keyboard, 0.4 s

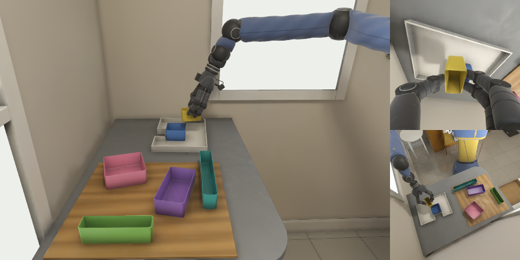R -9 387 1097, -44 89 -10, 21 -1 -98, 35, tips 0 -30 176, 15 28 178, -15 28 178. Base. Camera 506, 0 40 92, 100 -1 0

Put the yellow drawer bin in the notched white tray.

> d13 f11 w83 e9 x15
